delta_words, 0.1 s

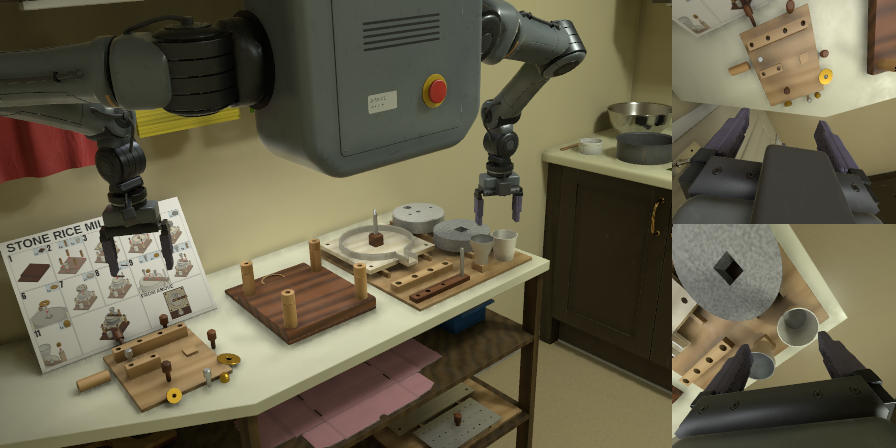R 391 643 1569, -1 100 0, 99 1 12, 91. L -408 505 1101, 0 100 0, 99 0 12, 94. Base. Camera 776, -2 37 93, 100 6 0

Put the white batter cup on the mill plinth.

R right 22 down 16 away 5 tipaway 0 B500500500
